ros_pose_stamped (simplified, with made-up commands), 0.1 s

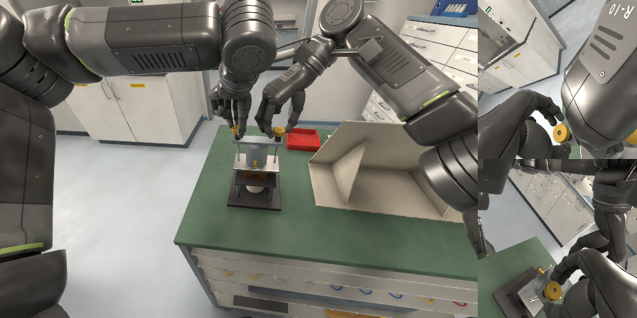R 492 52 236, -1 1 -100, -54 84 1, 33, tips 15 23 125, 24 70 126, 7 71 126, -10 40 66, -22 39 59. L 474 150 237, 0 0 -100, -80 -60 0, 33, tips 15 -23 124, 24 -71 126, 6 -71 125, -10 -40 66, -21 -39 59. Base. Head 18 37. Camera 118 27 464, 71 24 -66, 30 -95 -2
right_pose: {position: {x: 0.4916, y: 0.0523, z: 0.2365}, orientation: {x: 0.282, y: -0.959, z: -0.004, w: 0.003}}
right_gripper: {position: 0.0328}
right_thumb: {thumb_x: 0.0151, thumb_y: 0.0228, thumb_z: 0.1246}
right_index: {index_x: 0.0241, index_y: 0.0703, index_z: 0.1257}
right_middle: {middle_x: 0.0066, middle_y: 0.0708, middle_z: 0.1255}
right_ring: {ring_x: -0.0099, ring_y: 0.0400, ring_z: 0.0659}
right_little: {little_x: -0.0217, little_y: 0.0390, little_z: 0.0595}
left_pose: {position: {x: 0.4738, y: 0.1502, z: 0.2375}, orientation: {x: -0.894, y: 0.448, z: -0.002, w: 0.001}}
left_gripper: {position: 0.0329}
left_thumb: {thumb_x: 0.0149, thumb_y: -0.0228, thumb_z: 0.1244}
left_index: {index_x: 0.0239, index_y: -0.0707, index_z: 0.1256}
left_middle: {middle_x: 0.0064, middle_y: -0.0706, middle_z: 0.1250}
left_ring: {ring_x: -0.0097, ring_y: -0.0402, ring_z: 0.0660}
left_little: {little_x: -0.0215, little_y: -0.0393, little_z: 0.0593}
base: {forward: 0.0000, left: 0.0000, turn_left: 0.000}
head: {pan: 0.308, tilt: 0.640}

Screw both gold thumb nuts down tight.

right_pose: {position: {x: 0.4921, y: 0.0519, z: 0.2367}, orientation: {x: 0.288, y: -0.958, z: 0.000, w: 0.002}}
right_gripper: {position: 0.0331}
right_thumb: {thumb_x: 0.0153, thumb_y: 0.0229, thumb_z: 0.1246}
right_index: {index_x: 0.0241, index_y: 0.0702, index_z: 0.1257}
right_little: {little_x: -0.0215, little_y: 0.0390, little_z: 0.0596}
left_pose: {position: {x: 0.4732, y: 0.1497, z: 0.2369}, orientation: {x: -0.898, y: 0.441, z: 0.002, w: 0.001}}
left_thumb: {thumb_x: 0.0149, thumb_y: -0.0229, thumb_z: 0.1244}
left_index: {index_x: 0.0239, index_y: -0.0705, index_z: 0.1256}
left_middle: {middle_x: 0.0064, middle_y: -0.0712, middle_z: 0.1252}
left_ring: {ring_x: -0.0097, ring_y: -0.0399, ring_z: 0.0658}
left_little: {little_x: -0.0212, little_y: -0.0393, little_z: 0.0594}
